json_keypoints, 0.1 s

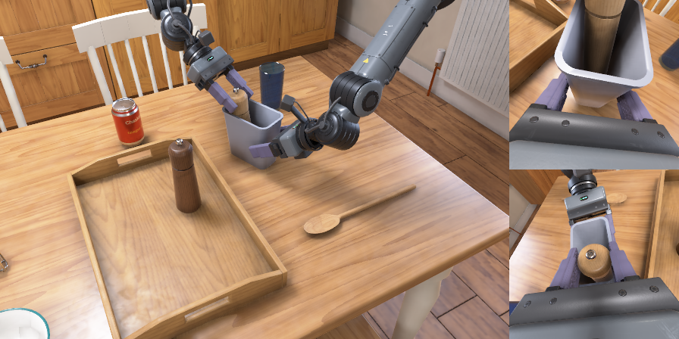R 549 -98 912, 17 80 -57, 96 -27 -10, 47. L 560 -26 817, -22 -81 -54, -97 26 0, 74. Base. Camera 1310 271 1444, -69 -30 -66, -39 92 -1
{"right": {"points": [528.9, -194.8, 980.6, 517.2, -89.3, 915.5, 581.1, -107.5, 908.7]}, "left": {"points": [585.9, 71.4, 882.5, 514.6, -13.6, 817.1, 605.2, -38.1, 817.4]}, "base": [0.0, 0.0, 0.000]}

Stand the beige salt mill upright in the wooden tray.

{"right": {"points": [512.1, -183.5, 988.0, 510.4, -82.8, 916.8, 565.2, -98.5, 916.1]}, "left": {"points": [584.1, 71.4, 879.8, 517.2, -14.6, 814.3, 598.2, -36.6, 814.2]}}
